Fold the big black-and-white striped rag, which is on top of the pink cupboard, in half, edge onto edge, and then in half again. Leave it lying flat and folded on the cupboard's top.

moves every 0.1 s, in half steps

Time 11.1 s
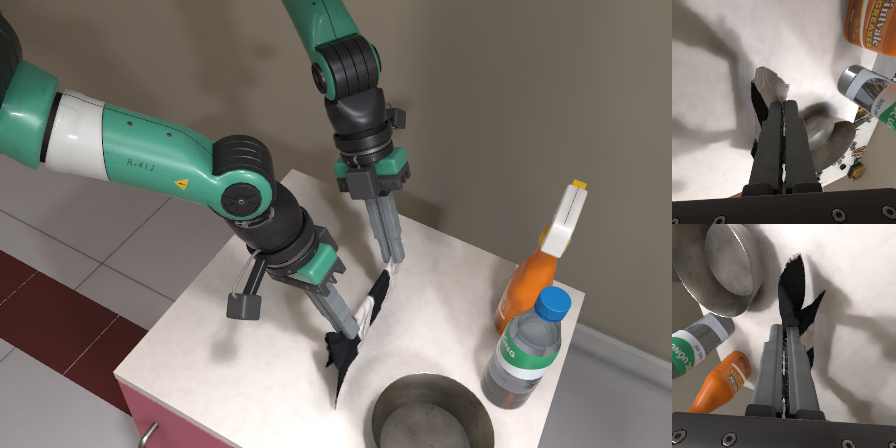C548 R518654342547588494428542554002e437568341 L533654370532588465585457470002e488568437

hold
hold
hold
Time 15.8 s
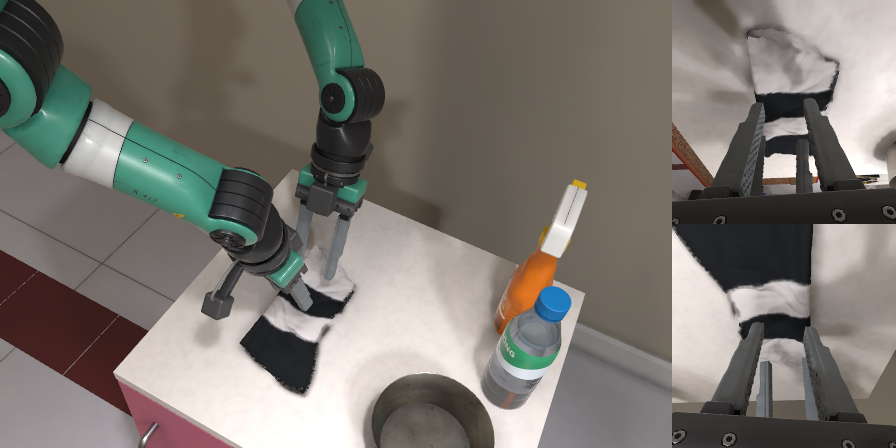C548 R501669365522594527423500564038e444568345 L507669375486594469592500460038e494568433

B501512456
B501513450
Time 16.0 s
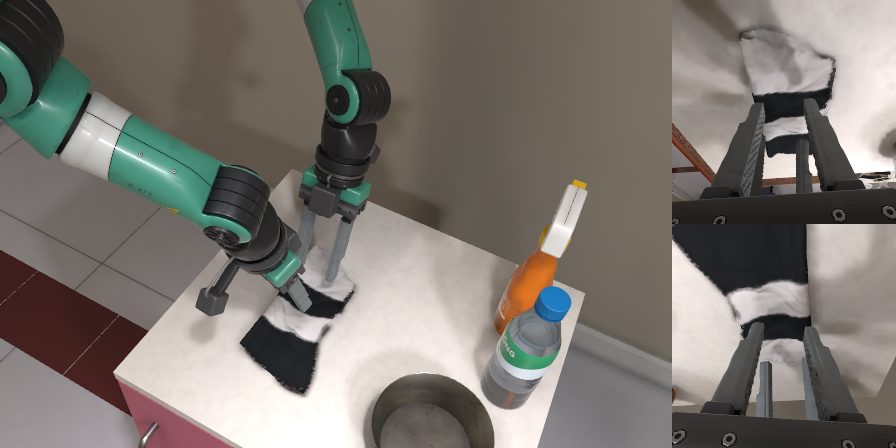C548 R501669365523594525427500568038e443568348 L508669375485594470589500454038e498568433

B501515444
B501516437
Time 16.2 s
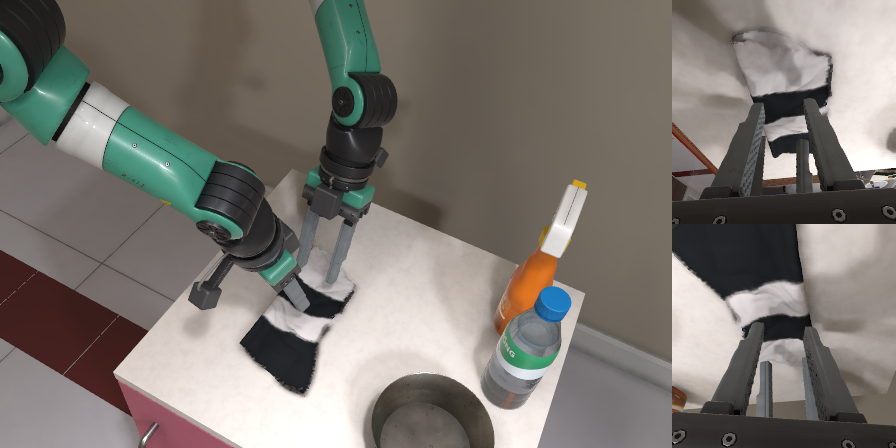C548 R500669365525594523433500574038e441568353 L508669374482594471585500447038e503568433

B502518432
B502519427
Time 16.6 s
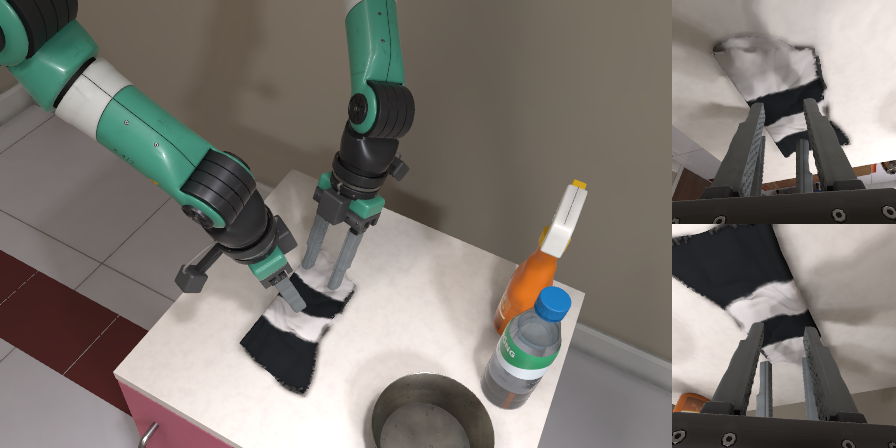C548 R500669365529594519447500585038e440568365 L510669373477594475574500433038e516568432

B502521416
B502522413
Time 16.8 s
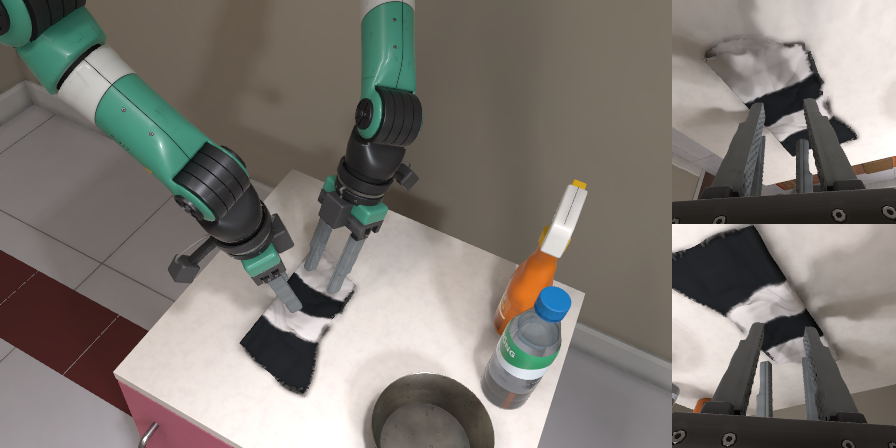C548 R499669365531594514460500592038e440568372 L510669372474594478563500423038e523568429

B503523410
B503524409
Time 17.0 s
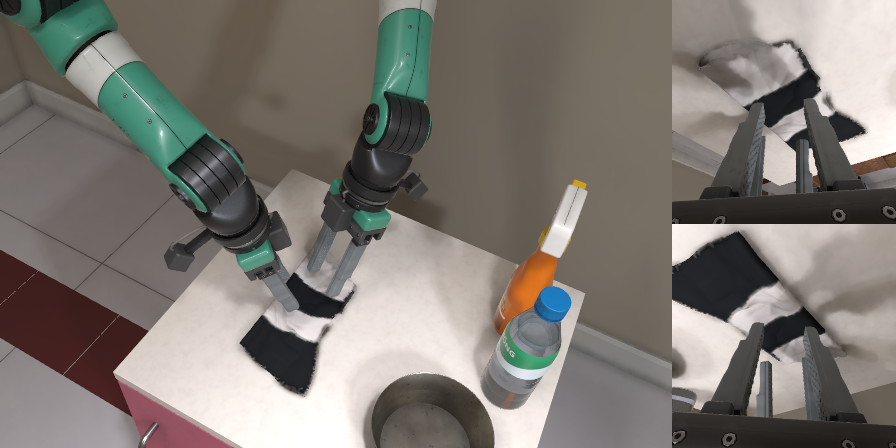C548 R499669366533594510472500596038e441568380 L511669371471594482553500415038e531568426

B503524409
B502524409
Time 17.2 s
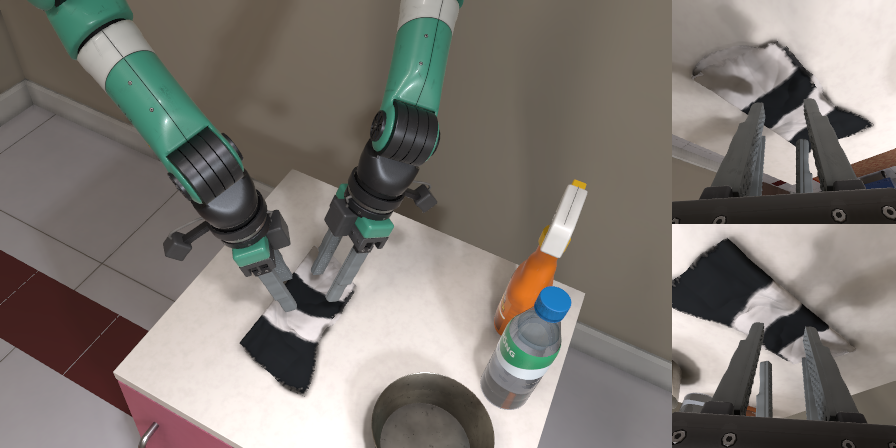C548 R499669366534594506485500599038e443568387 L511669369469594486542500409038e538568422

B502523409
B503523410
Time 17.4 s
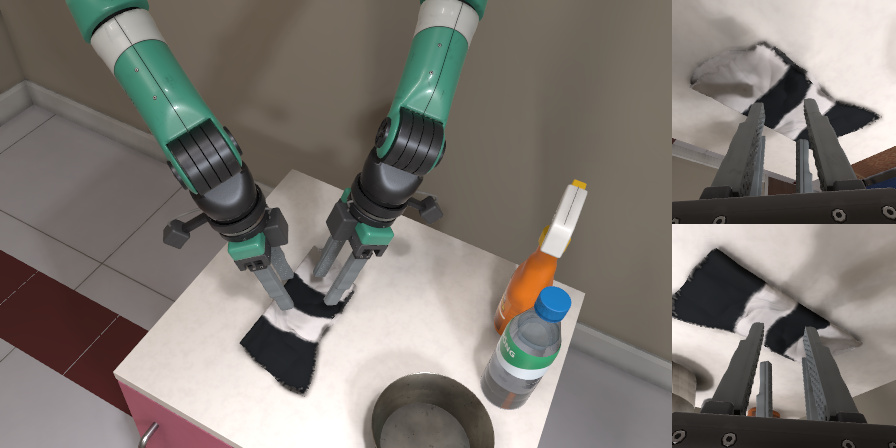C548 R499669366534594501497500600038e446568395 L511669368468594490530500405038e545568417

B503522412
B503522415
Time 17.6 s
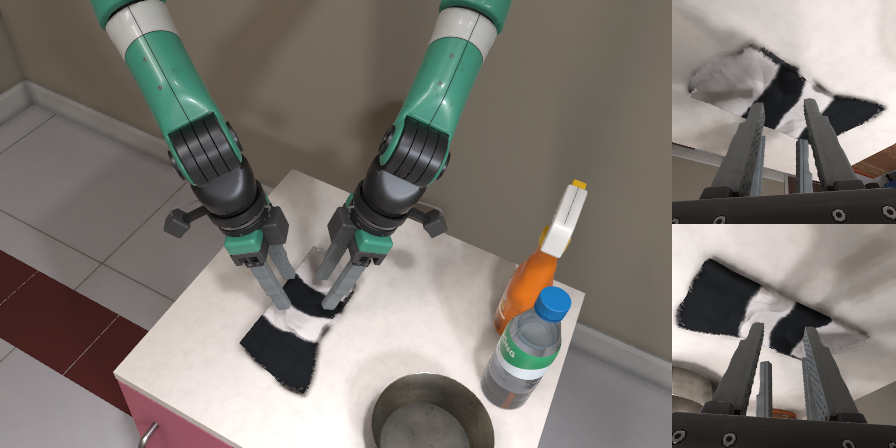C548 R499669366534594498507500600038e450568401 L511669367467594493521500402038e550568411

B502521418
B502520421
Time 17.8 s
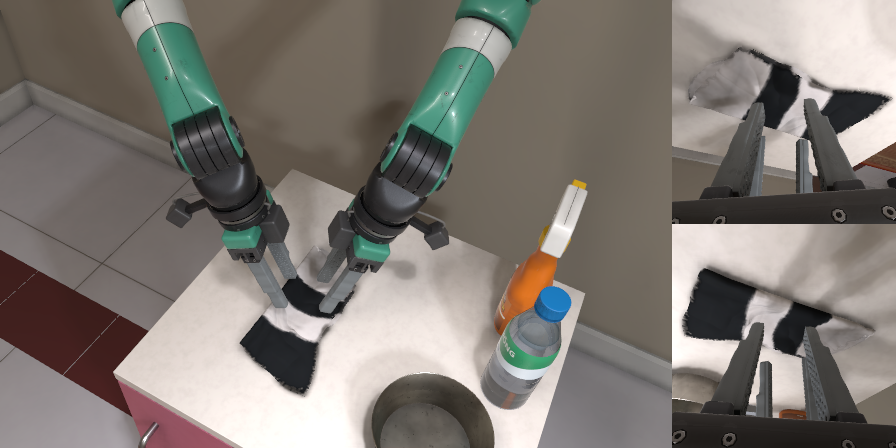C548 R498669367534594493521500598038e454568407 L511669366466594498507500400038e555568405

B502519425
B502518431
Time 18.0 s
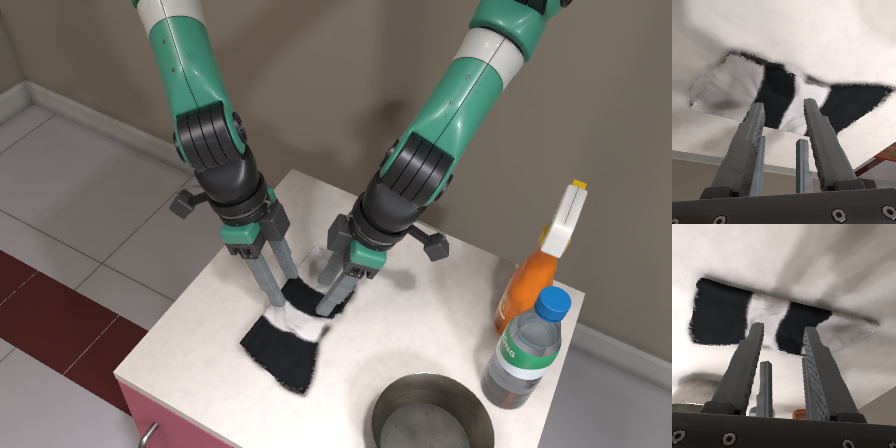C548 R498669367533594490531500595038e458568412 L511669365466594501496500400038e559568399

B501517436
B501515442
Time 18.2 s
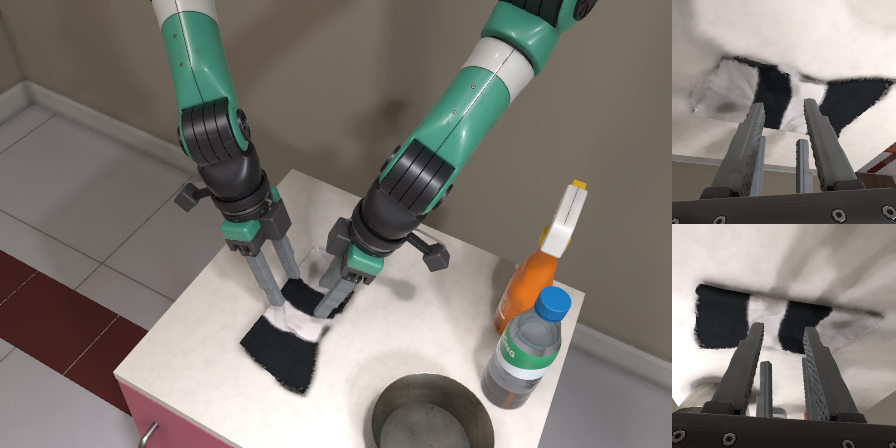C548 R498669367532594487539500592038e463568415 L510669364466594504487500401038e561568393

B501513448
B501511455
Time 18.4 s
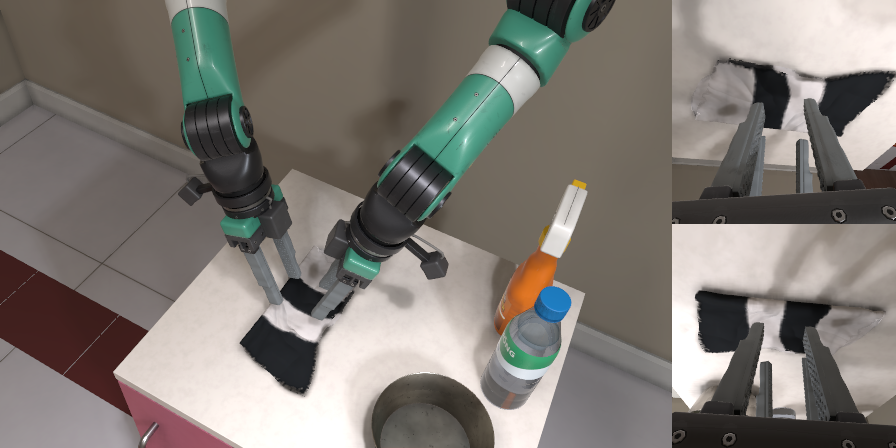C548 R498669367531594485546500589038e466568418 L510669363467594506480500402038e563568389

B501510462
B500508469
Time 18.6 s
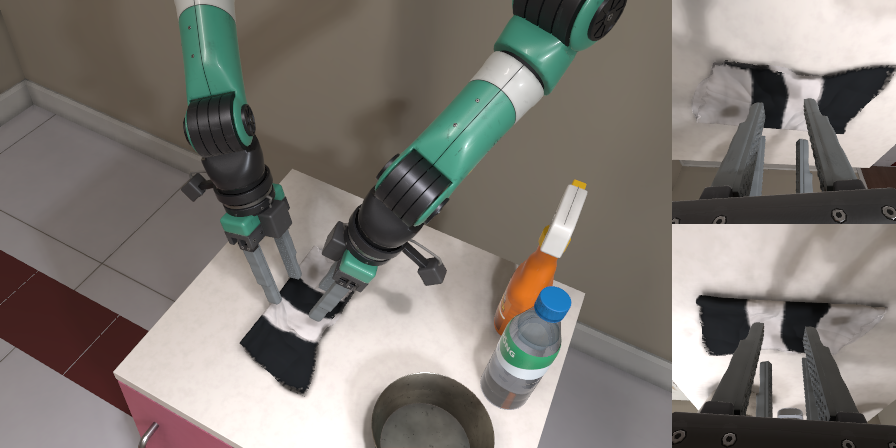C548 R498669367530594483550500587038e469568420 L510669363467594508475500403038e564568385

B500506476
B500504483
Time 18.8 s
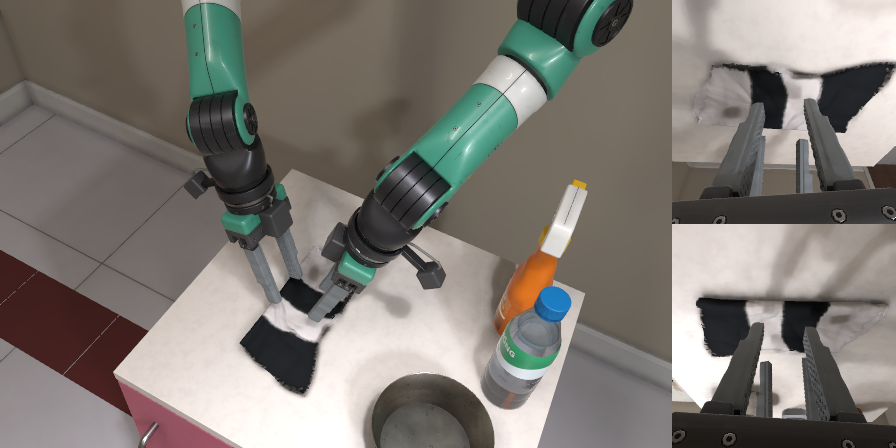C548 R498669368529594482553500585038e471568421 L510669363467594509472500404038e565568383

B500502491
hold
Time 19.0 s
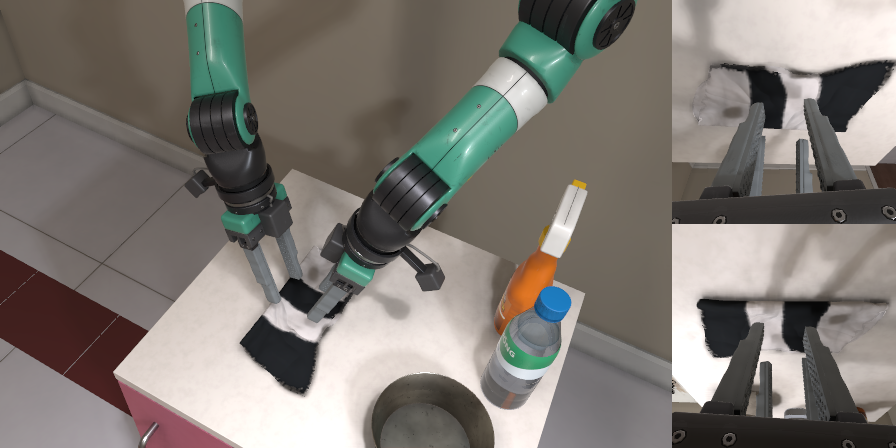C548 R498669367529594482554500584038e472568422 L510669362467594510471500404038e565568382

hold
hold
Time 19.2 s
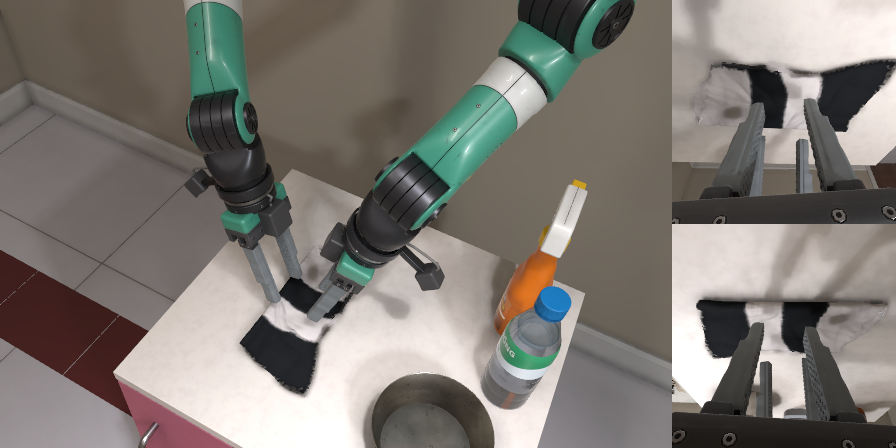C548 R498669368529594482554500584038e472568422 L509669362467594510471500404038e565568382

R500502500 L499502498
R499516498500504500500 L495516498500504500500
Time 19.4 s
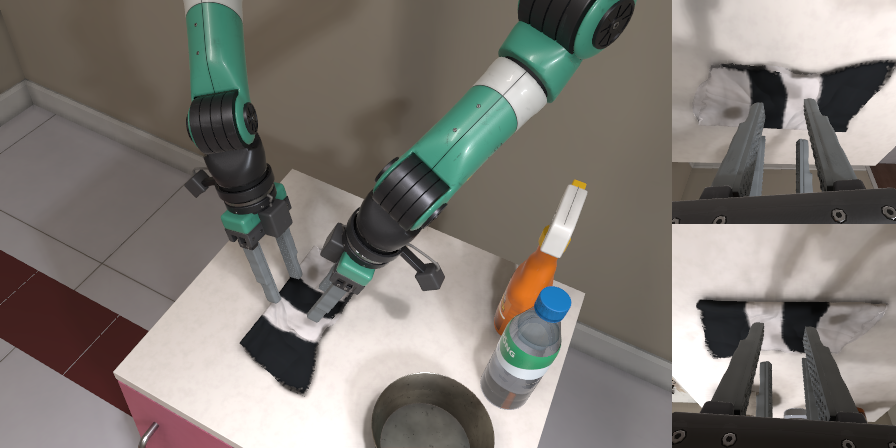C548 R498669368529594482554500584038e472568422 L509669362467594510471500404038e565568382

R499532494499508498500 L489532496501508502500
R499538494499508498500 L489538496501508502500
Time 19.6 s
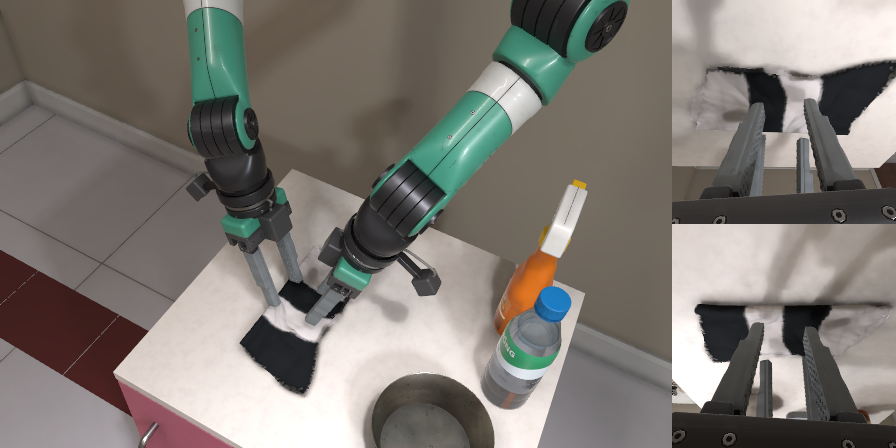C548 R498672367529594481555500583038e472568420 L509672362467594510469500405038e563568380

R498536496 L491536495
R497528499 L497528499
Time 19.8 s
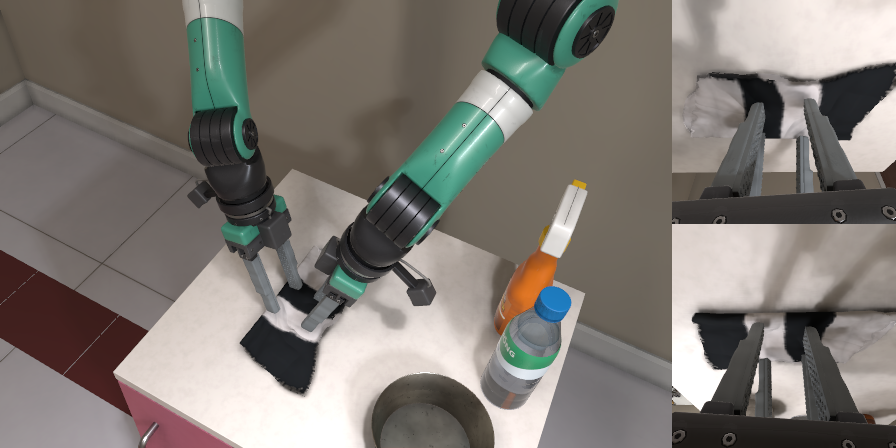C548 R498674367529594480557500582038e473568416 L508675362467594511468500405038e559568378

R498524501 L500522500
L500514500
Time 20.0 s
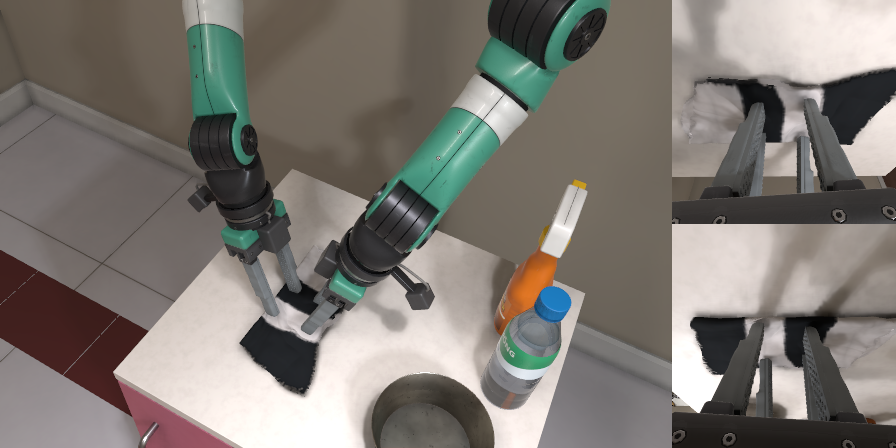C548 R498676367529594480557500582038e473568414 L508676362467594511468500405038e557568376

hold
hold
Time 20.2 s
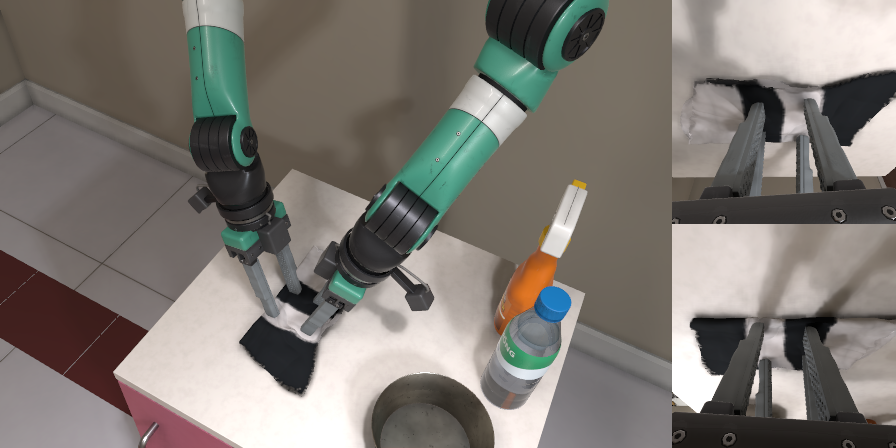C548 R498676367529593480557500582038e473568412 L508676362467594511468500405038e556568375

hold
R501504502501500502490 L501506502499500498490
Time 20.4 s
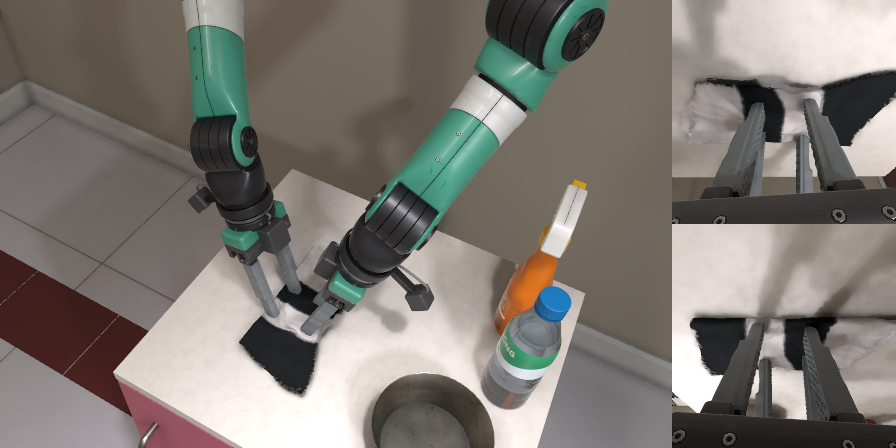C548 R498676367529593480557500582038e473568412 L508676362467594511468500405038e556568375

hold
hold
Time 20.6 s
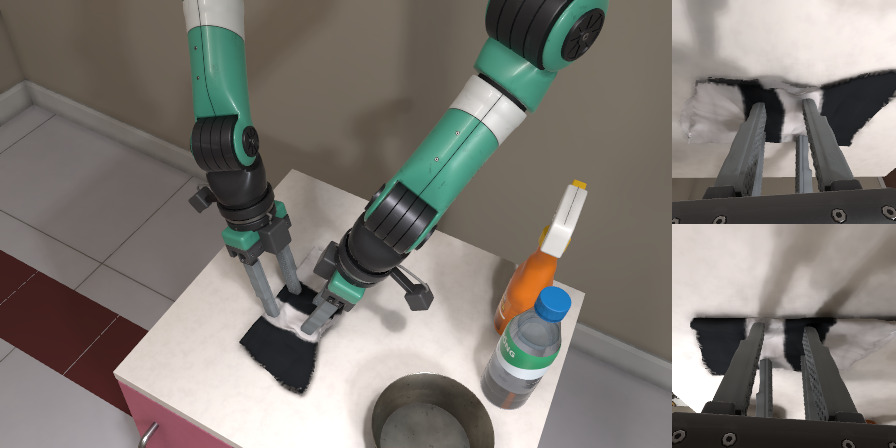C548 R498676367529594480557500582030e473568413 L508676361467594511468500405029e556568375

hold
hold
hold
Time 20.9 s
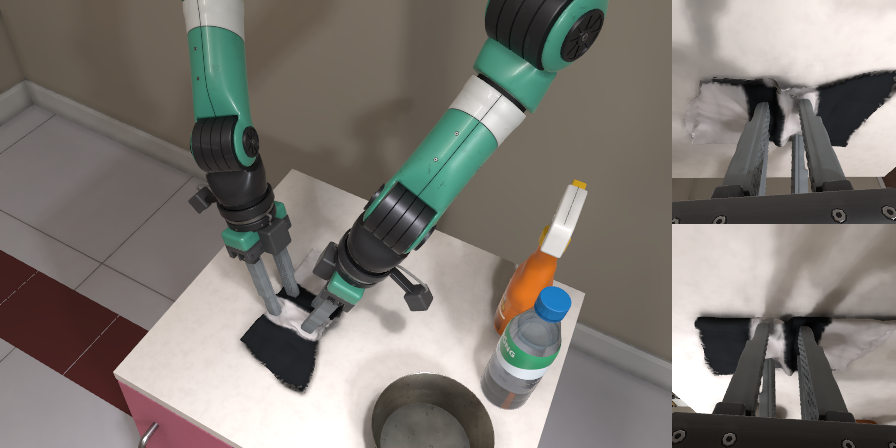C548 R498676366529594480557500582028e474568413 L508676361467594511468500405028e556568375

R500504504502500499490 L502506504500502500490
hold
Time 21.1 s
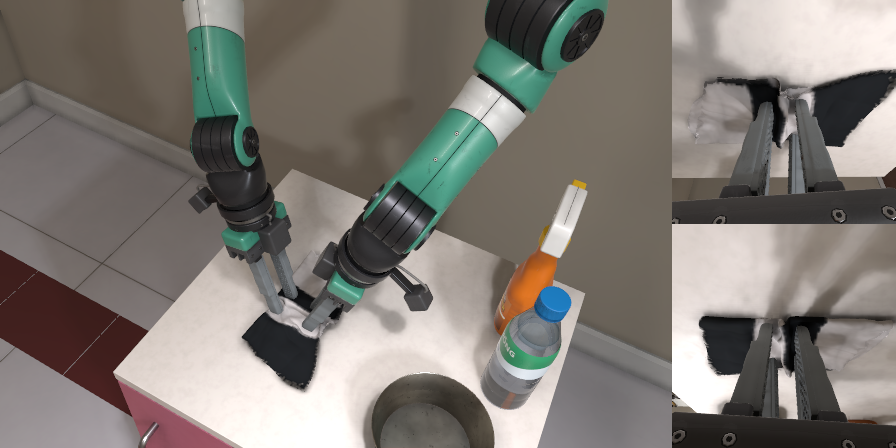C548 R498676366529594480557500582019e474568413 L507676361467594511468500405018e556568375

R500504504
hold
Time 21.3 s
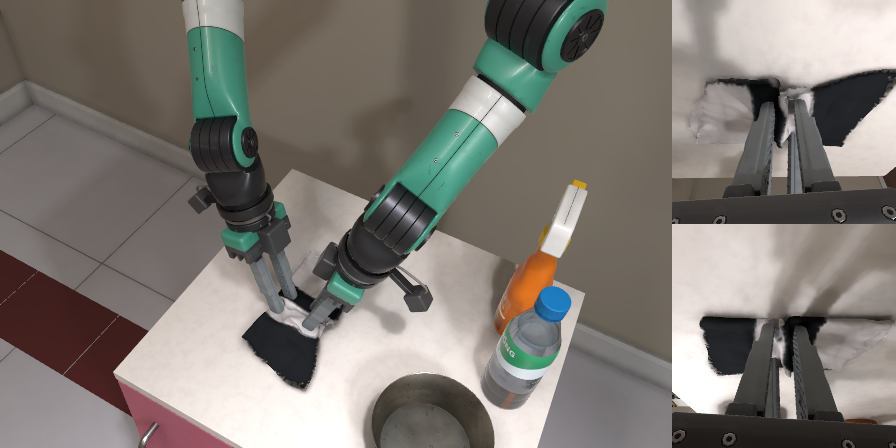C548 R498676366529594480557500582019e473568412 L507676361467594511467500405018e556568375

R500504504500500500491 L504506505500500500491
hold
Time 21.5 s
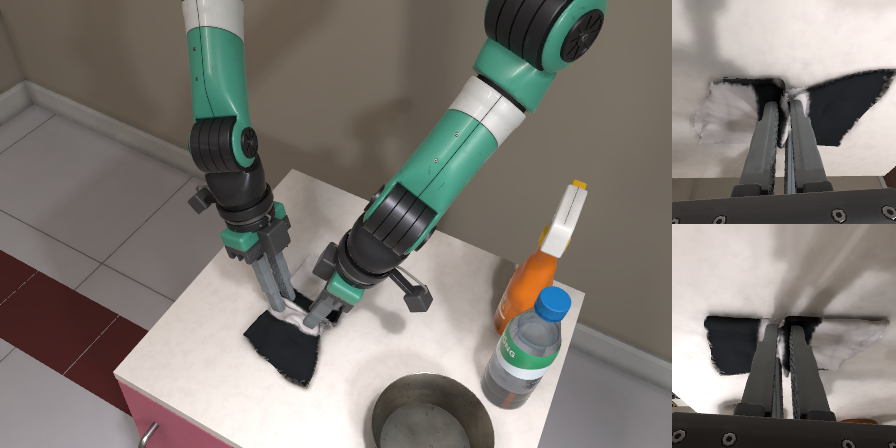C548 R498676366529594480557500582009e473568412 L507676361467594511467499405009e556568375

hold
L504506505
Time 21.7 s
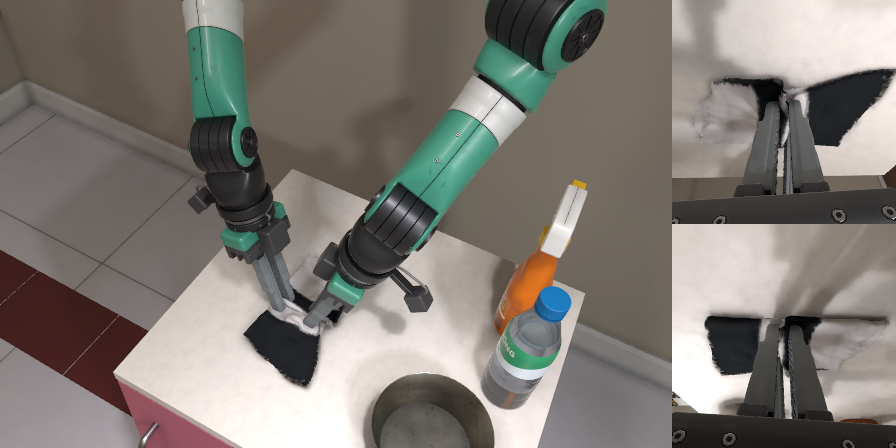C548 R498676366529593480557500582009e473568412 L507676361466594511467499405009e556568375

R501504506503500501495 L504506505501500497495
R501504506503500501495
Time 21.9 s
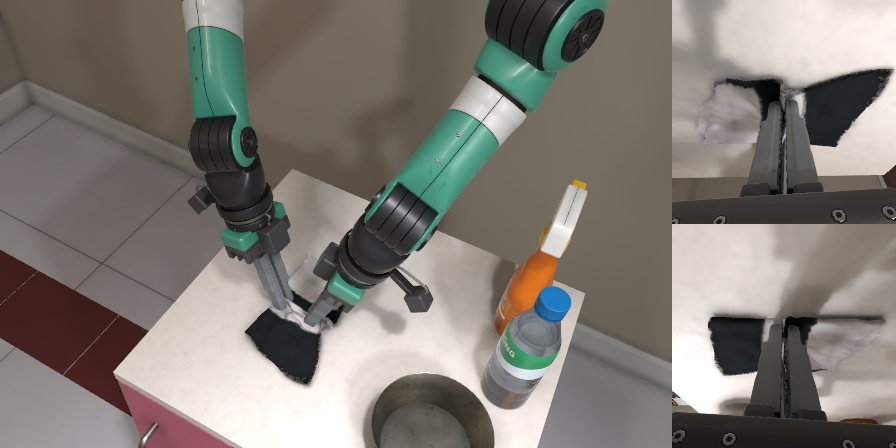C548 R498676366529593480557500582004e473568412 L507676361466594511467499405003e556568375

hold
hold
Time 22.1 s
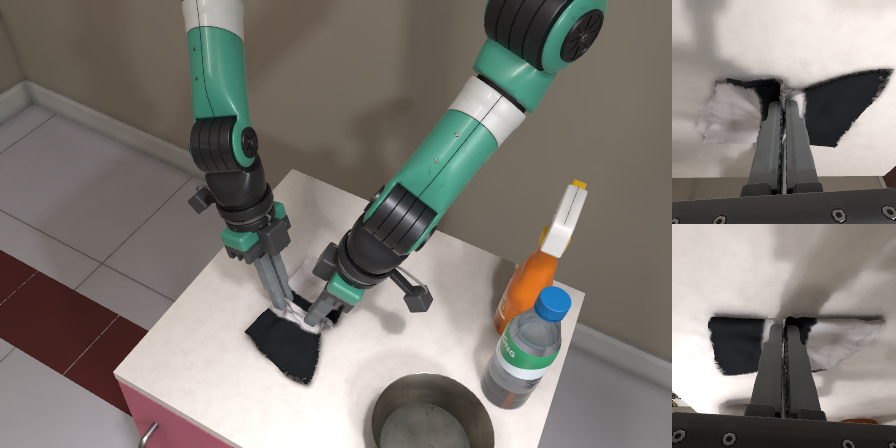C548 R498676366529594480557500582003e473568412 L507676361467594511468500405003e556568375

hold
L504506505500500500490
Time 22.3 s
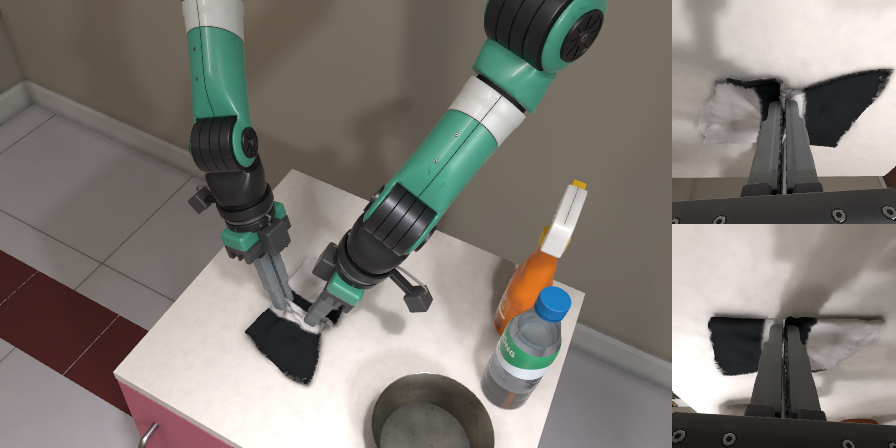C548 R498676366529594480557500582003e473568412 L507676361467594511468500405003e556568375

hold
hold
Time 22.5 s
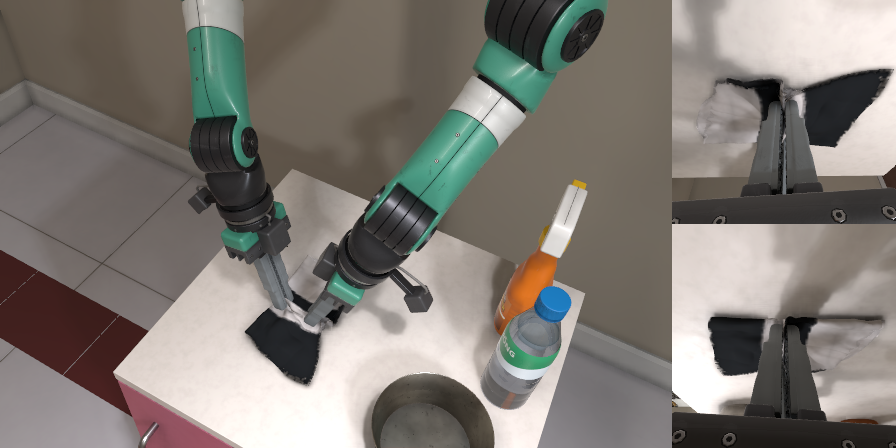C548 R498676366529594480557500582003e473568412 L507676361467594511468500405003e556568375

hold
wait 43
R503492505 L503494505
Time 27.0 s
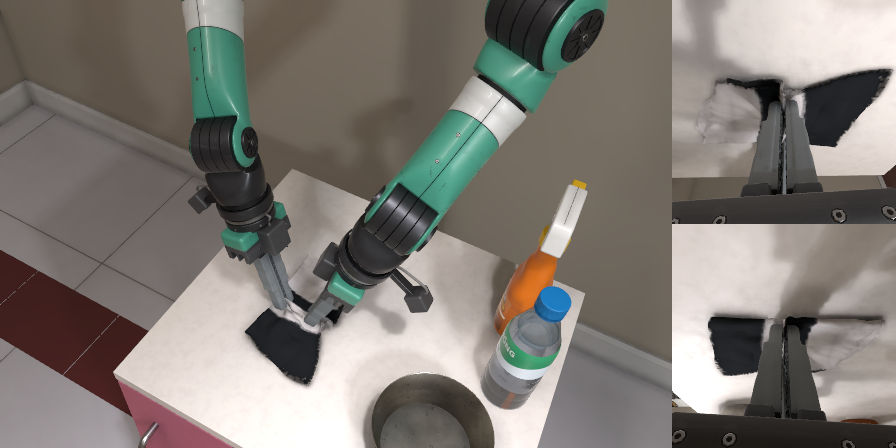C548 R498676366529594480557500582003e473568412 L507676361466594511468499405003e556568375

R503478505500498500500 L503480505
R502454504 L503454505
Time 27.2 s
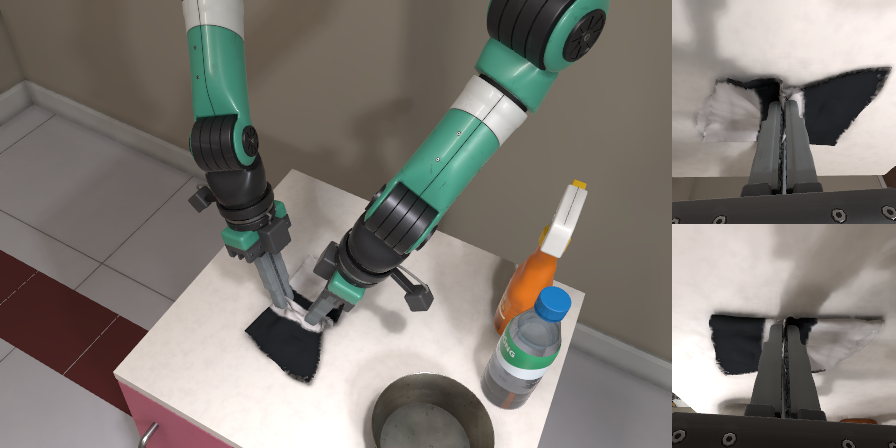C548 R498675367529594480557499582003e473568414 L508676362467594511468500405003e557568376

R498430501496500502500 L500430500496500502500
R496416497487500506500 L501416497487500506500
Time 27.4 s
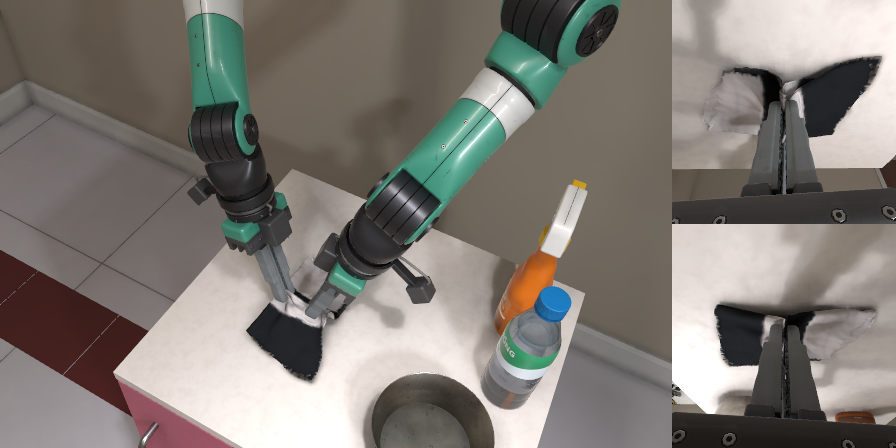C548 R498673367529594480557500582003e472569420 L508673362467594511467500405003e562569379

R495412494477500513500 L498412492477500511500
R491416486467500518500 L495416485466500517500
